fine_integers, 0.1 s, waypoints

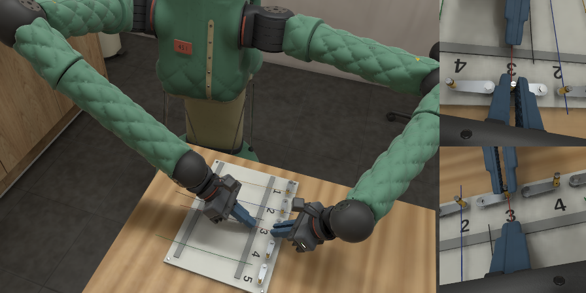R 718 290 835, 10 76 -64, 99 -13 0, 0. L 728 359 837, -20 -68 -71, -96 28 0, 8. Base. Camera 1289 333 1679, -68 -15 -71, -22 98 1
71788,28975,83487,-18296,-15992,-8568,0,72751,35899,83696,14656,-19556,6064,771,0,0,0

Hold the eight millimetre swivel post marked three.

71732,29283,83502,-18296,-15991,-8571,8,72816,35887,83696,14666,-19535,6074,0,-29,-1,3
